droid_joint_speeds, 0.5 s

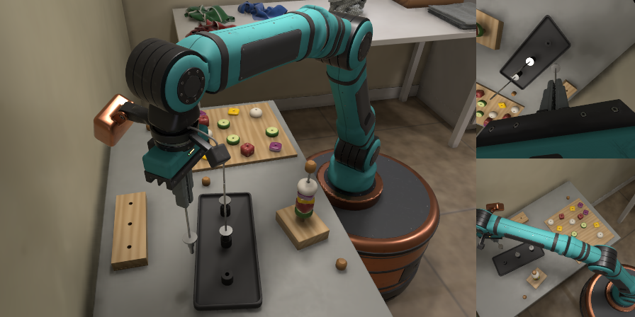R joints -56 27 56 0 97 77, 531 708 218, 0 0 -100, 36 93 0, 3. Camera 397 1142 660, 8 -78 -63, -100 -9 0

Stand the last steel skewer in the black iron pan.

[-0.11, -0.07, 0.13, 0.01, -0.06, -0.53, 1.00]
